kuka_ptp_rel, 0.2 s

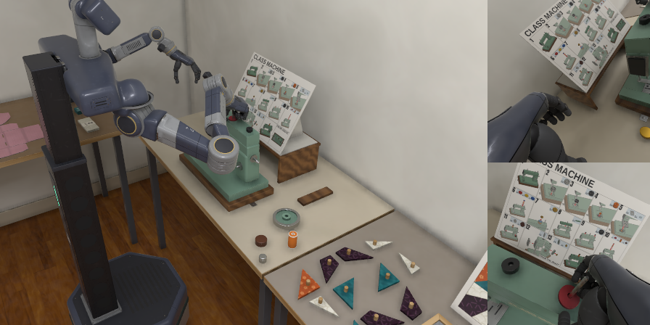R joints 49 77 -75 113 58 -77 65, 494 -115 1047, 0 27 -96, 100 0 0, 30, tips 15 15 107, 16 77 108, 6 43 74, -10 40 65, -22 40 57. L joints 71 76 -68 93 90 -75 -10, 504 300 1052, -3 -11 -99, -86 50 -3, 69, tips 15 -5 124, 21 -89 126, 4 -89 126, -13 -89 122, -27 -89 109. Torso joints 596. Base. Camera -303 -1429 1879, 45 70 -56, 84 -54 1

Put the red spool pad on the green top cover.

R: PTP_REL {A1 -0.03, A2 0.11, A3 0.15, A4 -0.06, A5 0.16, A6 -0.09, A7 -0.06}
R: GRIP(30.1)
R: SET_little({little_x 0.8, little_y -0.1, little_z 1.5})
L: GRIP(68.7)
